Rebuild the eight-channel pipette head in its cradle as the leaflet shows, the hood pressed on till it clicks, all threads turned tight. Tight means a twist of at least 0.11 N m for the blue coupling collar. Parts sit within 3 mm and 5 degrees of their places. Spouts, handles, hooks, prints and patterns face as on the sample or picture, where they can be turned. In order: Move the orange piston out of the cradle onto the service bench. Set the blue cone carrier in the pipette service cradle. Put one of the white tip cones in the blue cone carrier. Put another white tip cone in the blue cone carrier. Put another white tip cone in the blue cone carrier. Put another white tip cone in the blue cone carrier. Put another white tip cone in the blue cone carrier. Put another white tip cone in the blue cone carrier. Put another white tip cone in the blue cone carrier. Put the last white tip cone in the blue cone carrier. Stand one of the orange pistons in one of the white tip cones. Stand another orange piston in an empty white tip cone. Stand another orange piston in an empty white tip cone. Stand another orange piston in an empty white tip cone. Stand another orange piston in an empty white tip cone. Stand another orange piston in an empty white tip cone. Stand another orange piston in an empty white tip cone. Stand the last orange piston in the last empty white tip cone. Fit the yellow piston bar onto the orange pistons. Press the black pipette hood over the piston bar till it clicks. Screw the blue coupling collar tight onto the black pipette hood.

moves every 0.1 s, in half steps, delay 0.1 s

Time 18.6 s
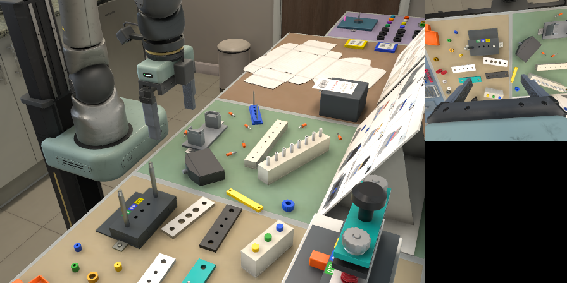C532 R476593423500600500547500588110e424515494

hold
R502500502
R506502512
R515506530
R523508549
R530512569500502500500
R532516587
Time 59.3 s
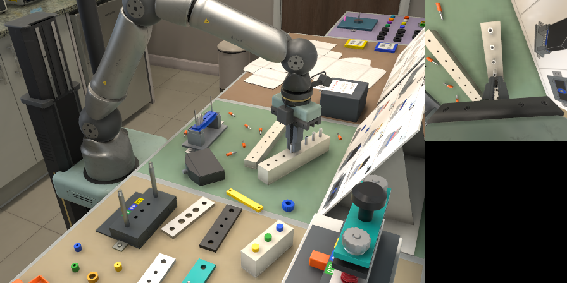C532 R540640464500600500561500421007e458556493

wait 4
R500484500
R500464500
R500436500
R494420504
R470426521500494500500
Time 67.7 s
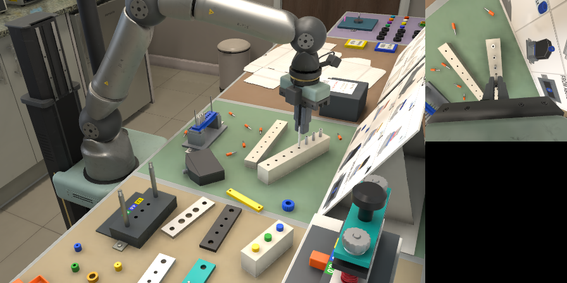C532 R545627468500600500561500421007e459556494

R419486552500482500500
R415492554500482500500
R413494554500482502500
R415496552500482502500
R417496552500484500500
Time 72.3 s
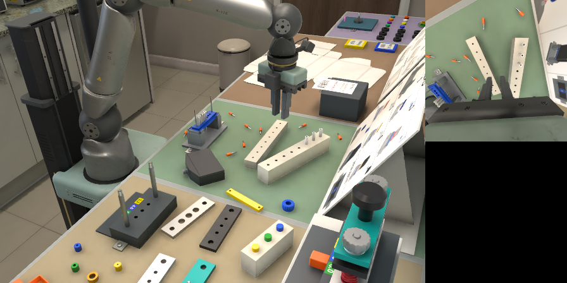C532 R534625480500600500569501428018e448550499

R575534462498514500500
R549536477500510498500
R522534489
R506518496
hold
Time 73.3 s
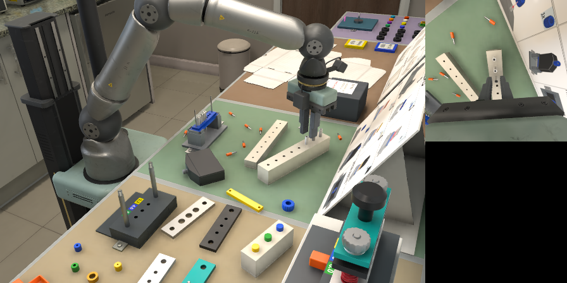C532 R550635471500600500561500421018e464559494

R500526500
R500512500
hold
hold
R500500500500500500489
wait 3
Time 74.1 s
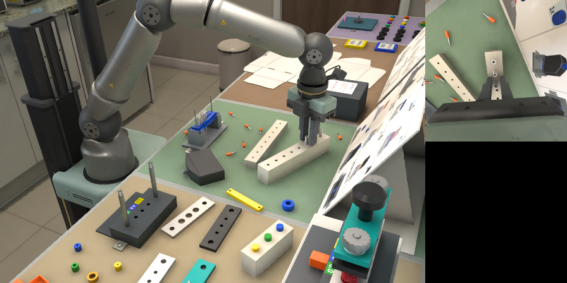C532 R551640471500600500561500421018e465560494

hold
hold
R500500500500500500497
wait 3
R500482500
R498458500
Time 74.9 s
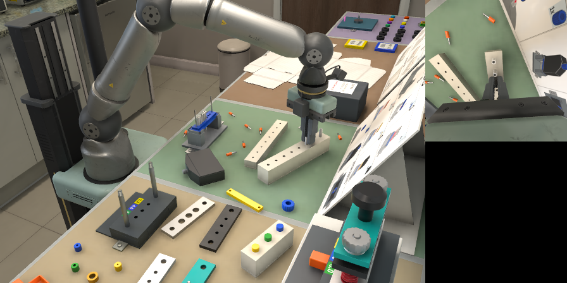C532 R551640471500600500561500421007e465560494

R498430500
R494412504
R466424519500494500500
R435448536500488500500
R415476548500484502500
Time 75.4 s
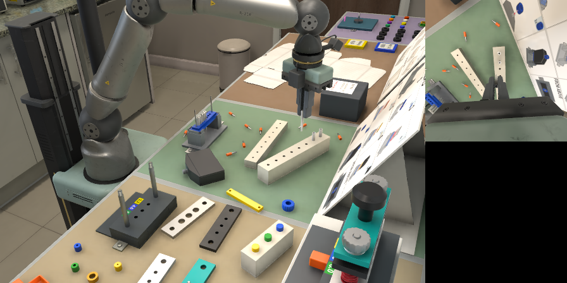C532 R547622473500600500562500422007e460556496

R411496552500482502500
R409504552500482500500
R405502552500482500500
R405502552500482502500
R407504552500482502500
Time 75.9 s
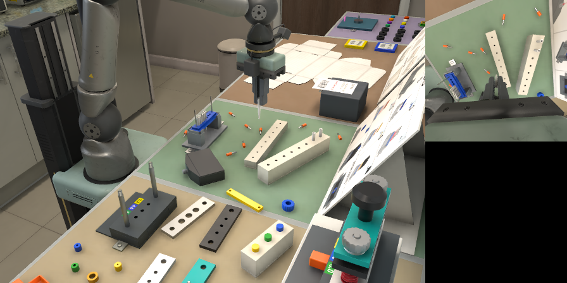C532 R520619488500600500575499434007e435546504

R407504552500482500500
R407504552500482500500
R409508552502482502500
R417514548502484502500
R443522533500490502500
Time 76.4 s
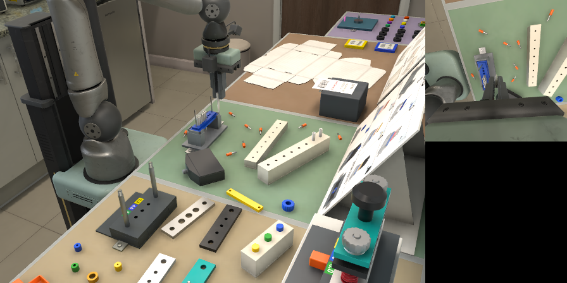C532 R495621503500600500586500448007e409543511

R470528517500494502500
R490518506
R496504502
R500500500
hold
R500502500
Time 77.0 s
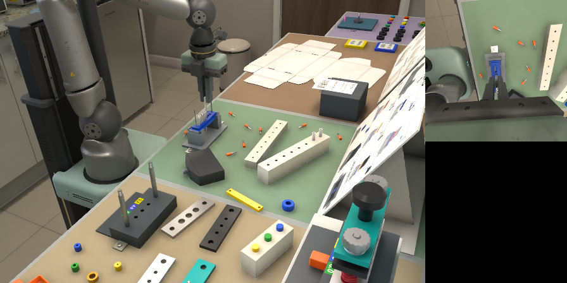C532 R488626506500600500588500452007e401544513

R500508500
R500518500500500498500
R502530500
R500536500
R500536500
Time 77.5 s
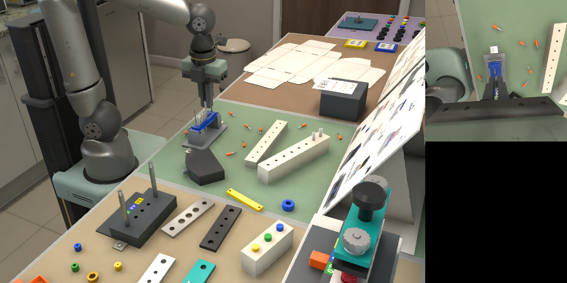C532 R489631506500600500588500452007e402544512

R500530500
R500518500
hold
R500500500
hold
R500500500500500500511
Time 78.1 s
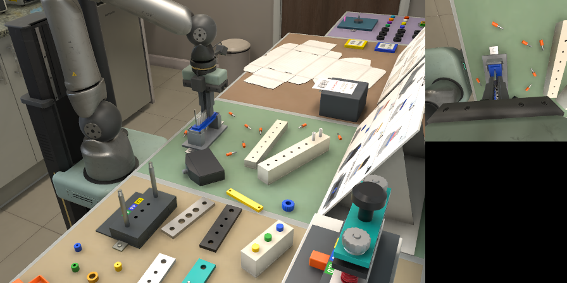C532 R488636506500600500588500452007e404543512

hold
hold
hold
R500498500
R502482498
R504460498
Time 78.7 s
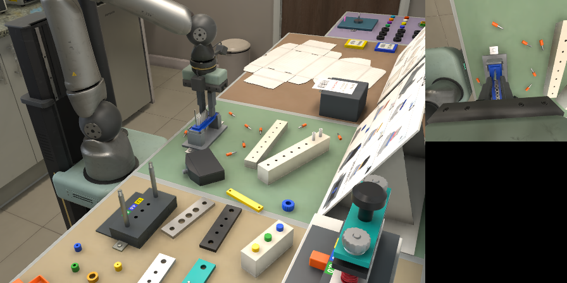C532 R488636506500600500588500452018e404544512

R512434494500502500500
R528420487500506500500
R557442475500510500500
R581476462500514502500
R595500456500516502500
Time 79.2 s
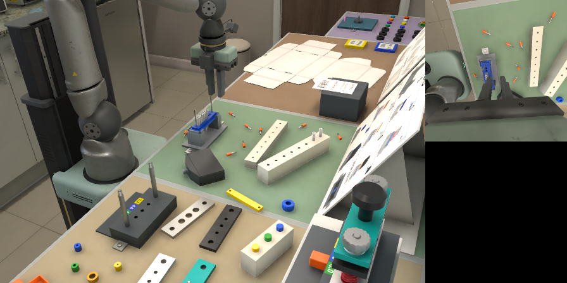C532 R498620502501600500585499447018e407543512

R597512456500518500500
R597516456500518500500
R597516456500518498500
R597516456500516498500
R597516456500516500500
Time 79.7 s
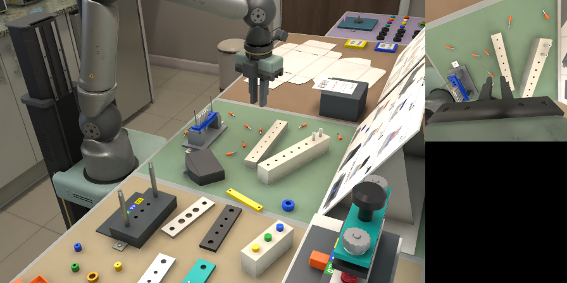C532 R524623490500600500575500434018e434545504

R597516456498518500500
R595518456498518498500
R591526458500516498500
R583534462500514498500
R555540477500510498500
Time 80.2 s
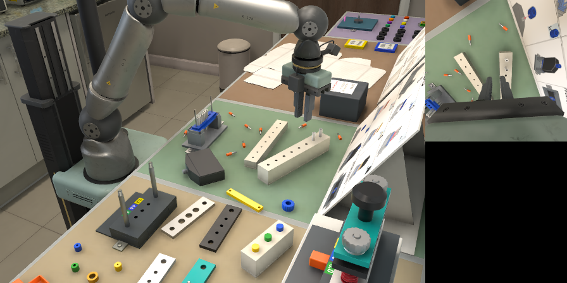C532 R550628478499600500563500423018e460556497

R524538491
R506522498
hold
hold
hold
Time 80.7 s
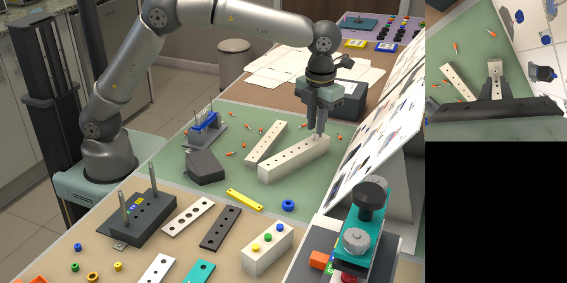C532 R556635475500600500561500421018e468562495

R500516500
R500532498
R500528498
R500512500
hold
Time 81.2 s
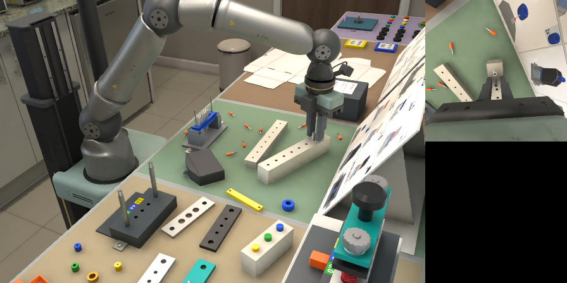C532 R556639475500600500561500421018e469562495

R500502500
R500500500500500500489
R500500500
hold
R500500500500500500497
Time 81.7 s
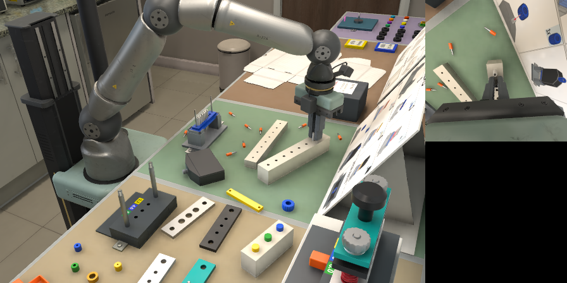C532 R556640475500600500561500421007e469562495

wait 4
R500484500
R500462500
R500434500
R496416502
R480410510500496500500
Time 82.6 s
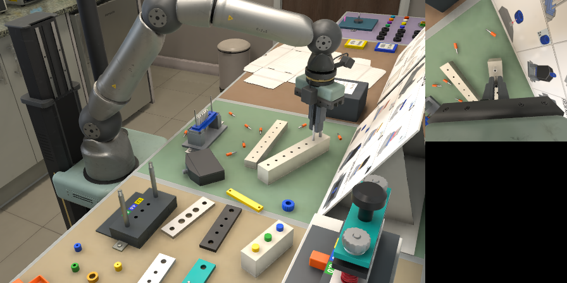C532 R556632475500600500561500421007e468561495

R460422519500492502500
R437454531500490502500
R419488540500486500500
R411502546500484500500
R409506546500484500500
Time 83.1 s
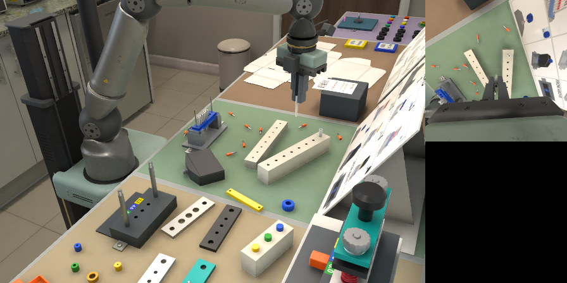C532 R542616482500600500567500426007e454552499

R409508544500484500500
R409508544500484502500
R411508544500484502500
R409508546500482500500
R409508546500484500500
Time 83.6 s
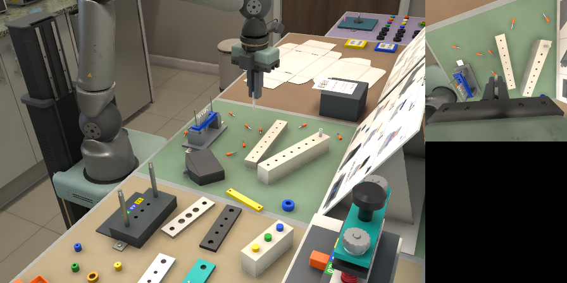C532 R517618494500600500578500437007e429544506

R411510544500484502500
R415514542502484502500
R419520540502486502500
R445526527500490502500
R474528515
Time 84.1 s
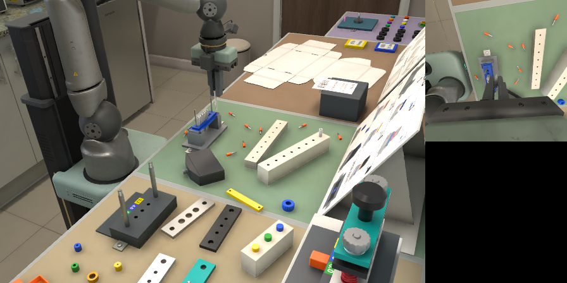C532 R493622506500600500587500450007e405543512

R492518504500498500500
hold
R500500500
hold
hold
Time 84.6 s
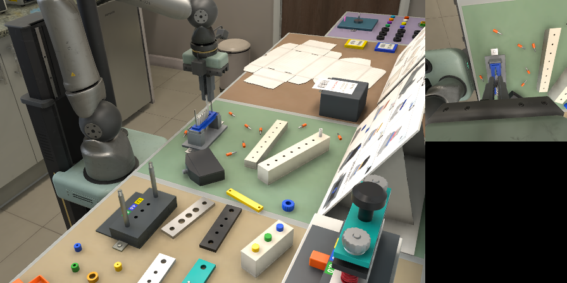C532 R490626508500600500588500452007e402544512

R500508500
R500518500
R502528500
R500536500
R500536500
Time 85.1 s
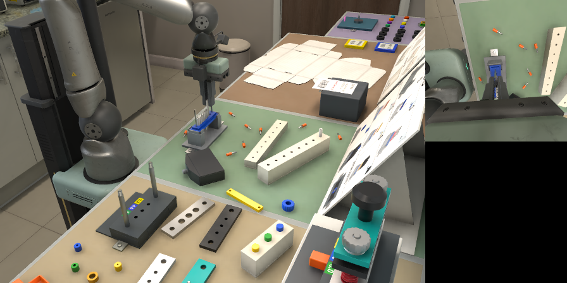C532 R490630508500600500588500452007e403544512

R500532500
R500518500
hold
hold
hold
R500500500500500500511
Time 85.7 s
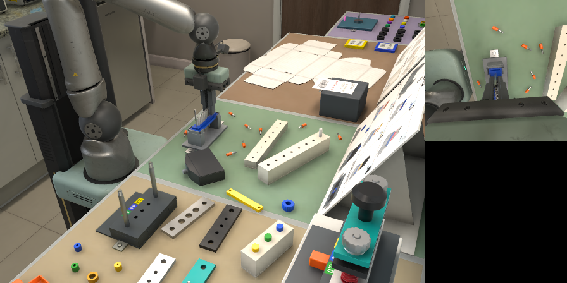C532 R490636508500600500588500452007e406543512

hold
hold
hold
R500490500
R500472498
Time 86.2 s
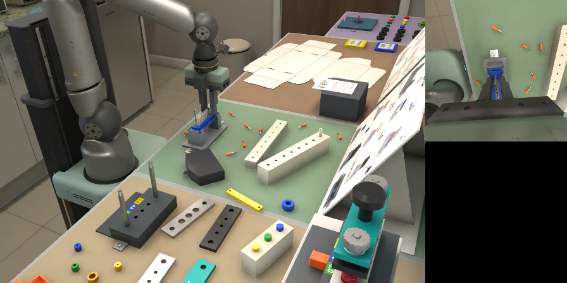C532 R490636508500600500588500452018e406543512

R502444498
R508414498500502500500
R518400494500504500500
R532402487500506500500
R555432477500508500500
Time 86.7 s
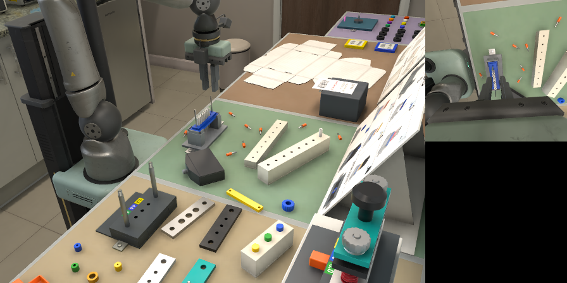C532 R492615507501600500587499450018e402544512

R581480466500514500500
R599516460500516502500
R601528460500516502500
R599530460500516500500
R599530460500518498500
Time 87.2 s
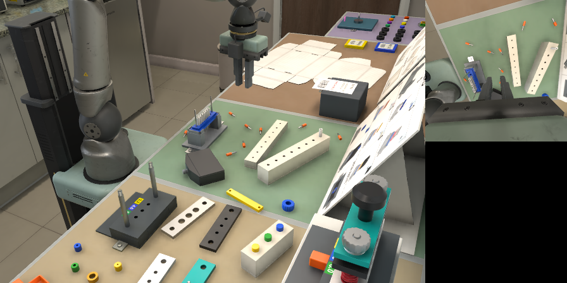C532 R513612498499600500580501441018e424544508

R601530460500518498500
R601530460500516498500
R601530460500516500500
R599530460498516500500
R595536462498516498500
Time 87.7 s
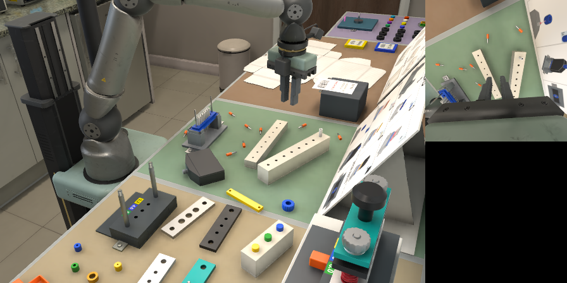C532 R543621486499600500568501427018e452552500

R587548466500516498500
R567554474500512498500
R538550487
R512532496
R502516498
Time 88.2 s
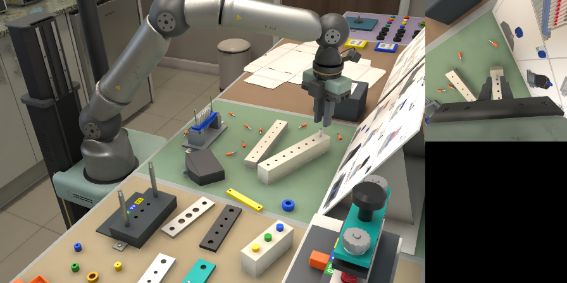C532 R561633480500600500561500421018e472564496

hold
hold
R500518498
R500532498
R500528500
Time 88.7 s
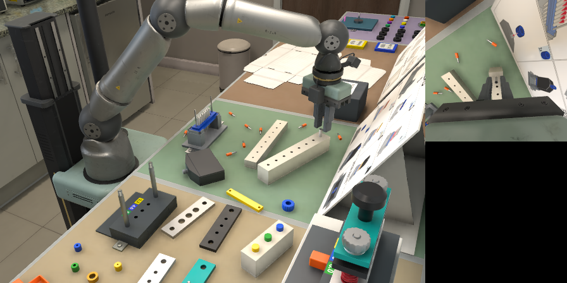C532 R561637479500600500561500421018e472565496

R500512500
hold
hold
R500500500500500500488
hold
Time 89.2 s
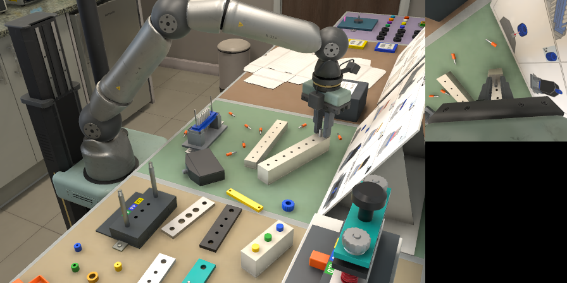C532 R561640479500600500561500421018e473565495

hold
hold
R500500500500500500497
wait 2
R500482500
R500462500
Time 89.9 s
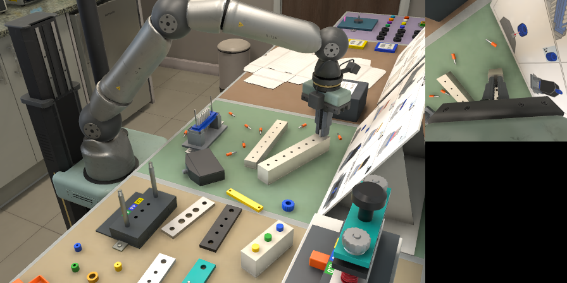C532 R561640479500600500561500421007e473565495

R500434500
R494416502
R470422515500496500500
R443442527500490502500
R421468536500486502500
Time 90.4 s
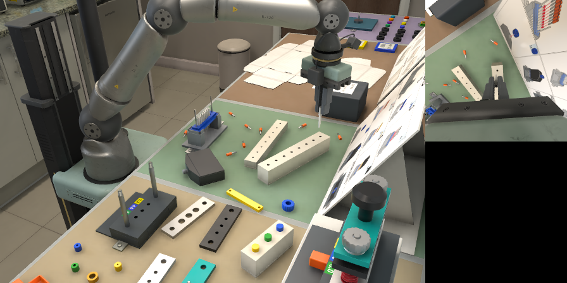C532 R558623480500600500562500421007e469562497

R409490538500486500500
R405500540500484500500
R405500542500484500500
R407500542500484502500
R407498542500484502500
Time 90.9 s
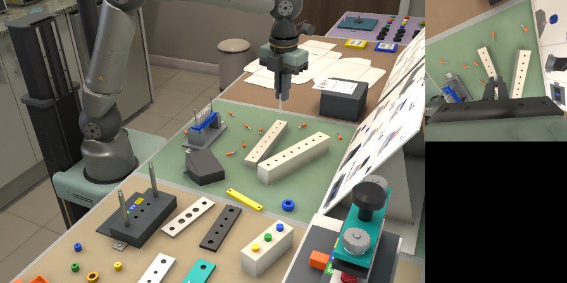C532 R534619491500600500572499431007e445548503

R407500540502484500500
R405500540502484500500
R407500540500484502500
R409502542500484502500
R411512540500484502500
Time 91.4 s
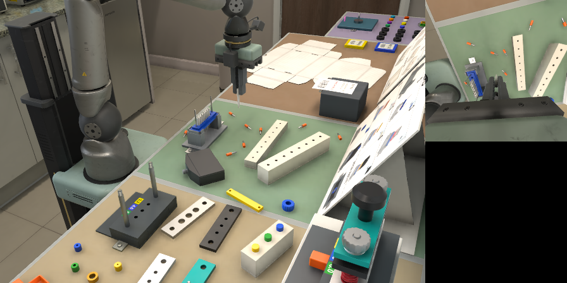C532 R510619501501600500581500442007e419543509

R421522534500486502500
R448530521500492500500
R476532511
R494522504
hold
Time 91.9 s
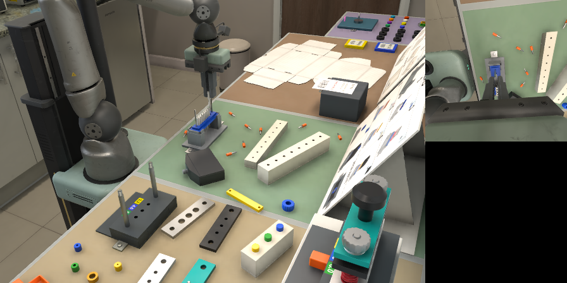C532 R491625510501600500587499452007e403544512

hold
hold
hold
R500508500
R500518500
R500528500
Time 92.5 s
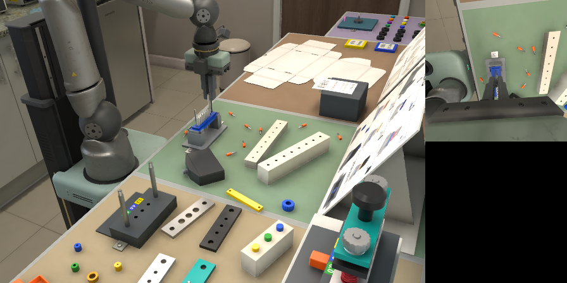C532 R491626510500600500587500451007e403544512

R500536500
R500538500
R500530500
R500518500
hold
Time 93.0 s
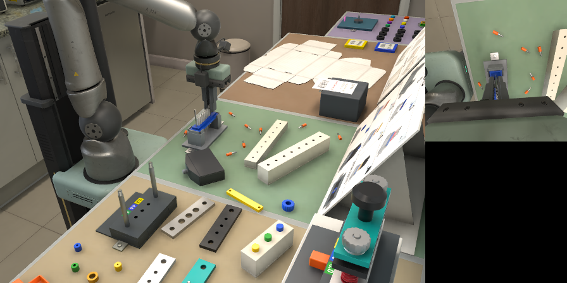C532 R491635510500600500587500451007e406543512

hold
R500500500502498500511
hold
R500500498500500500500
hold
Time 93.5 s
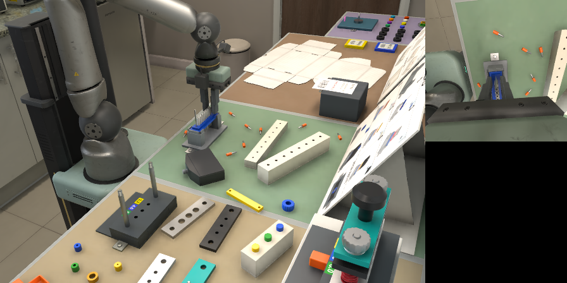C532 R491636510500600501588500452018e407543511

R500496500
R500482500
R502462500
R504432500
R510410500498502500500
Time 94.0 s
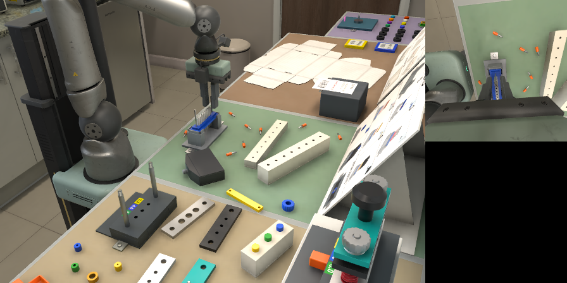C532 R491632510500600500588500452018e405543512

R524406499496506502500
R542418499494510506500
R566466498492514510500
R586518500490516510500
R596544500488518510500
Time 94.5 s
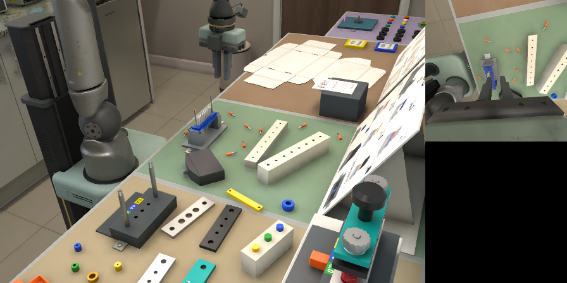C532 R502612509495600495583501444018e412543511

R594546500488518510500
R594548498488518510500
R594548500488518510500
R592546502486518510500
R592546500486518510500
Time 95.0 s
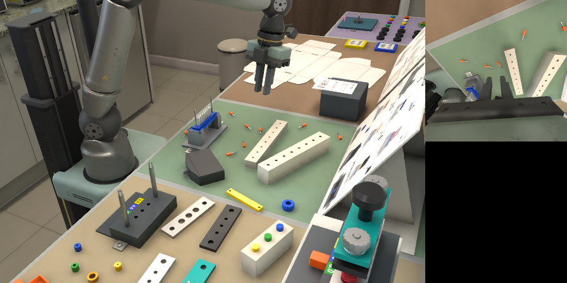C532 R528625509483598486572503430018e447549507

R592546500488520510500
R590548498488518508500
R582558498490516508500
R566564500492514506500
R542558501494508504500
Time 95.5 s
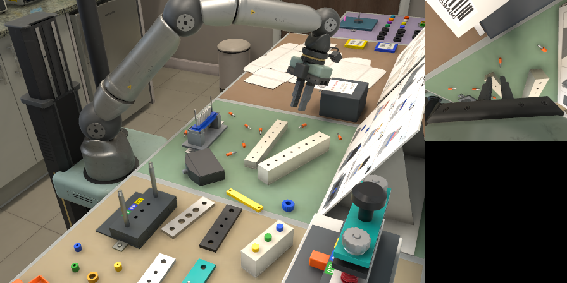C532 R552639509470593480559501419018e478568509

R516542500
R504522498
hold
hold
hold
R500512500
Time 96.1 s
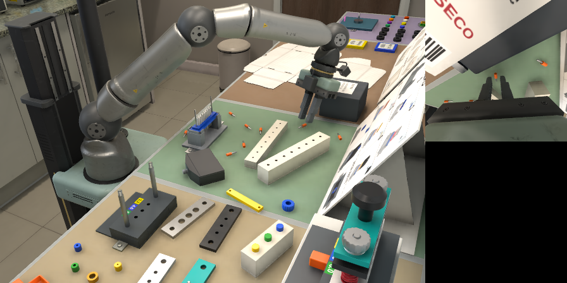C532 R556647509469593479557500418018e486576511

R500522500
R500518500
R500510500
hold
hold
